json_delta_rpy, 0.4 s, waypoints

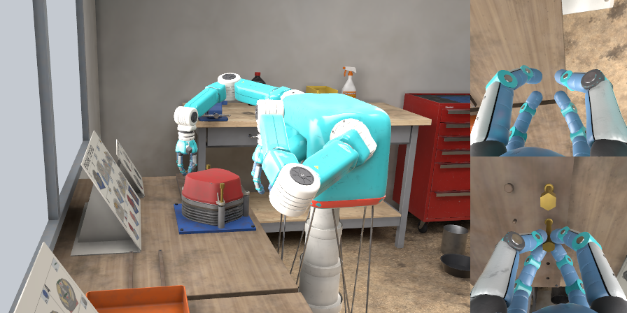R 443 -313 903, -1 -1 -100, 72 -69 -1, 11, tips 0 -12 124, 12 0 124, 0 12 125, -12 0 125. L 268 233 1017, -1 0 -100, -79 -61 0, 25, tips 0 19 123, 19 0 123, 0 -20 123, -19 0 123. Base. Camera 600 1528 1469, -18 -95 -26, -98 17 3

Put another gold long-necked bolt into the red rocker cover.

{"right": {"position": {"x": -0.6, "y": -0.1, "z": 3.7}, "grip": 0.00, "thumb": {"thumb_x": 0.0, "thumb_y": 18.2, "thumb_z": -11.7}, "index": {"index_x": -24.5, "index_y": 0.0, "index_z": -17.6}, "middle": {"middle_x": 0.0, "middle_y": -25.7, "middle_z": -18.6}, "ring": {"ring_x": 24.6, "ring_y": 0.0, "ring_z": -17.7}}, "left": {"position": {"x": 0.3, "y": -0.8, "z": -1.3}, "rotation": {"roll": 0.0, "pitch": 0.1, "yaw": 2.0}, "thumb": {"thumb_x": 0.0, "thumb_y": 0.0, "thumb_z": -0.5}, "index": {"index_x": 0.4, "index_y": 0.0, "index_z": -0.2}, "middle": {"middle_x": 0.0, "middle_y": 0.1, "middle_z": 0.3}, "ring": {"ring_x": -0.8, "ring_y": 0.0, "ring_z": -0.2}}}
